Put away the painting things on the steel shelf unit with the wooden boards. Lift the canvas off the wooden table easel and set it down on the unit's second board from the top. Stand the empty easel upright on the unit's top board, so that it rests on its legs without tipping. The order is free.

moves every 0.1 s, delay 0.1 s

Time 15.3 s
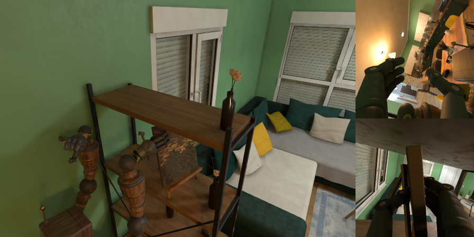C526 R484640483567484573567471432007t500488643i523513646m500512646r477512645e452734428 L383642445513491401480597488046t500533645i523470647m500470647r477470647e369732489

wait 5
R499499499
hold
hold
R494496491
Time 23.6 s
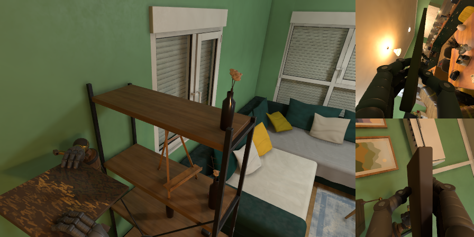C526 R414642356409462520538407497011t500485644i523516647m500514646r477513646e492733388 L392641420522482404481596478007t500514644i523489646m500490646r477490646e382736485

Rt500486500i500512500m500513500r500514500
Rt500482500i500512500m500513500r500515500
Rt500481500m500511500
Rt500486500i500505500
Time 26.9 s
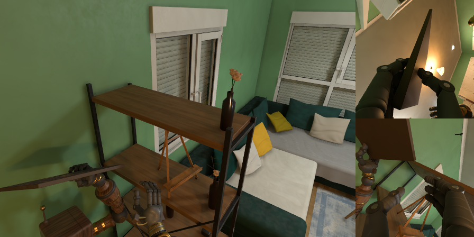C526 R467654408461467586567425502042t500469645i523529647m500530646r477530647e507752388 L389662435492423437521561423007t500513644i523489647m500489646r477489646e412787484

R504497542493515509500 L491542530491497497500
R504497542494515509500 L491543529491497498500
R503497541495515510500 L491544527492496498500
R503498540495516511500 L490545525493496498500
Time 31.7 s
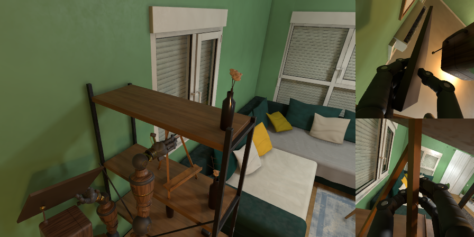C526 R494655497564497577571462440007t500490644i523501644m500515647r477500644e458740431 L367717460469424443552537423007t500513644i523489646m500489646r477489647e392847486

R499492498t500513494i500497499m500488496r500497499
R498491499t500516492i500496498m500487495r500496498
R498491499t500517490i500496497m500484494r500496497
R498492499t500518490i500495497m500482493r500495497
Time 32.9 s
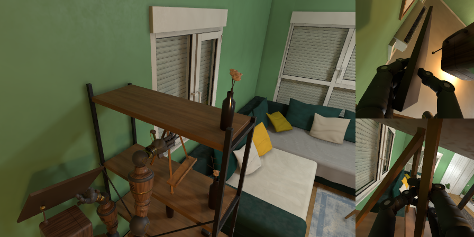C526 R494650496563497578571462441000t500499640i523495641m500511646r477489640e455734426 L368717460469424443552537423007t500513644i523489646m500489646r477489647e392847486

R490498481498494497500
R488498476499492496500
R485498471500490496500
R483499468500489496500
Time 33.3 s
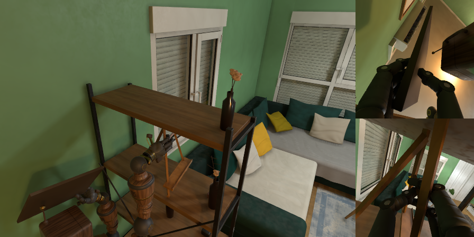C526 R489650487554495584575458450000t500499640i523495641m500511646r477489639e460737428 L367717460469424443552537423007t500513644i523489646m500489646r477489647e392847486

R481500464501487496500
R480501463502485497500
R482501464503485498500
R483500466503485499500
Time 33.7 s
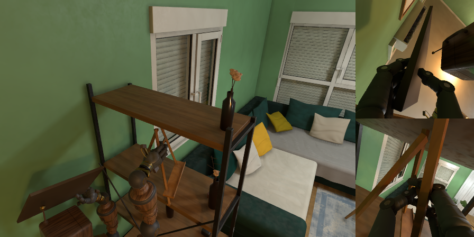C526 R481650472536491593582455464000t500499640i523495641m500511646r477489639e468740427 L368717460469424443552537423007t500513644i523489646m500489646r477489647e392847486

R484498468503484500500t500517490i500494498m500484494r500499500
R485496470503484501500
R488494472502484501500
R489492473500484502500t500517489i500492496m500483493r500499500
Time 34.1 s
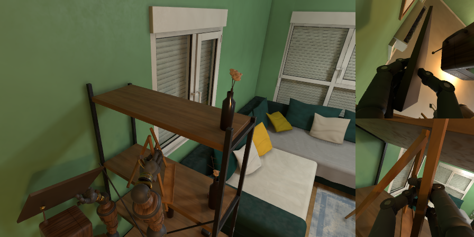C526 R474650459513487598588456482000t500499640i523495642m500511647r477488640e477741421 L368717460469424443552537423007t500513644i523489646m500489646r477489647e392847486

R491488474499484503500
R493483474499485503500 Lt500477489m500518492
R494476472499487504500
R495470469498490504500
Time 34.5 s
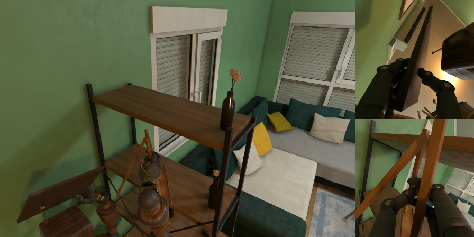C526 R470644447491488599592460503000t500500640i523495642m500511647r477487640e481735410 L368717460469424443552537423007t500514644i523489646m500489646r477489647e392847486

R495466468498496504500
R495466469499502503500
R494471471498504503500
R493479473497504503500
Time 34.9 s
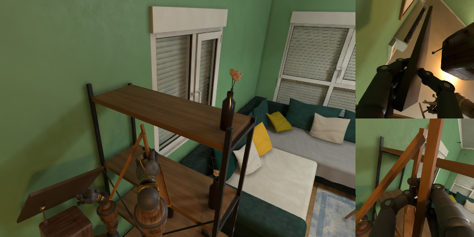C526 R469630434487491599594466509000t500500640i523494642m500511647r477487640e473721394 L368717460469424443552537423007t500514644i523489646m500489646r477489647e392847486

R494488477496502502500
R496495481496501501500
R500499487496502500500
R502500493497502500500
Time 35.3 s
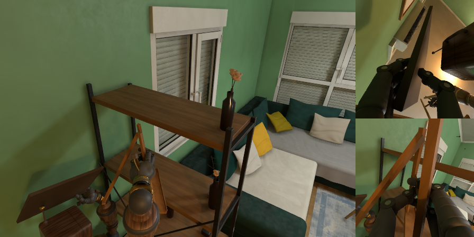C526 R467626424490498599595469509000t500500640i523494642m500511647r477487640e462713378 L367717460469424443552537423007t500514644i523489646m500489646r477489647e392847486

R501500498498501500500
hold
hold
hold
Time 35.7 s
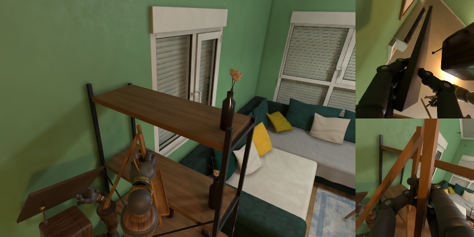C526 R467627424491501600595469508000t500500640i523494642m500511647r477487640e458711373 L368717460469424443552537423007t500514644i523489646m500489646r477489647e392847486

R497499496500500502500t500518488i500494497m500482492r500499499
R495499492500500503500
R494499491500500503500
R494499493500500503500
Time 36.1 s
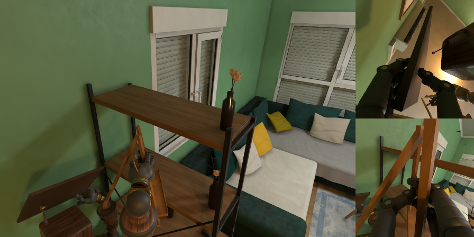C526 R466627422492501600596472508000t500500640i523494642m500511647r477487639e458711373 L368717460469424443552537423007t500514644i523489646m500489646r477489647e392847486

hold
hold
hold
hold
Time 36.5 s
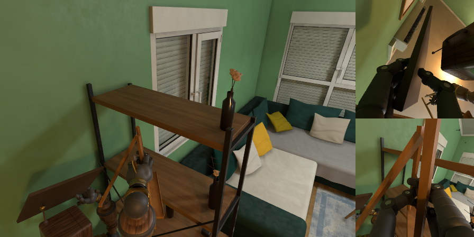C526 R465627421492501600596474508000t500500640i523494642m500511647r477486639e458711373 L368717460469424443552537423007t500514644i523489646m500489646r477489647e392847486

hold
R499497499e498497498 L499497500
R499494499e497494496 L499494500e501495500
R499491499500500500500e498491498 L499491499e501492499
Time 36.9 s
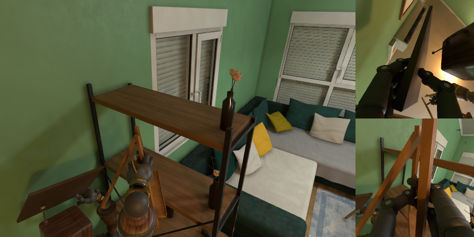C526 R465626421491501600596474509000t500500640i523494642m500511647r477486639e458710372 L368716460469424443552537423007t500514644i523489646m500489646r477489647e391846486

R499488499e500488500 L499488499e501489498
R500485499e500485501 L499485499e501486498
R500482500e500482500 L499483500e501483498
R499478500e495479494 L499480500e501480499
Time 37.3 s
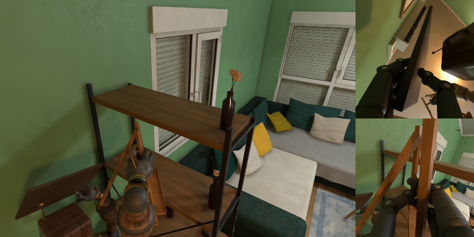C526 R465621420491501600596474509000t500500640i523494642m500511647r477486639e458705372 L367711460469424443552537423007t500514644i523489646m500489646r477489647e392841486

R499475499e485475482 L499477500e501477501
R498473498e481474476 L499474499e502474502
R498475498e490476488 L499475498t500477489m500518491r500519490e502476500
R499476499e499478499 L499477499e502478499
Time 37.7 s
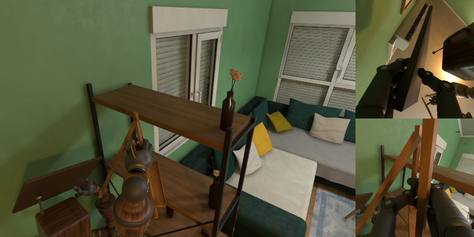C526 R465611420491501600596474509000t500500640i523494642m500511647r477486639e452695365 L367700460469424443552537423007t500514644i523489646m500489646r477489647e392831487

R501477501e501479501 L500478501e501478499
R501477501e499478500 L500477501e501478500
R499477499e500479501 L499478499e501478499
R498477497e501479501 L499478499e501479499
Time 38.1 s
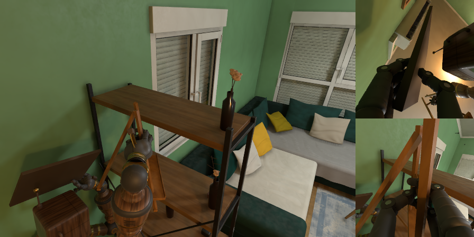C526 R466601421491501600596474509000t500500640i523494642m500511647r477486639e452685365 L368691460469424443552537423007t500514644i523489646m500489646r477489646e392821487

R499477498e500479500 L499478499e501479499
R500477500e499479500 L500478500e501478499
R500476500e499479499 L500477500e502478499
R499476500e499478499 L499477500e502477500
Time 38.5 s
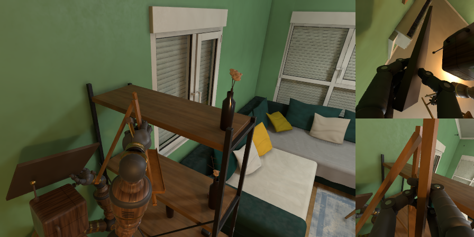C526 R465591420491501600596474509000t500500640i523494642m500511647r477486639e452675365 L368681460469424443552537423007t500514644i523489646m500489646r477489646e392812487

R498476499e499478500 L499476499e501477500
R499475499e499478500 L499476499e501477500
R499477499e501479502 L499478499e501478499
R499477499e500479500 L499478499e501479499
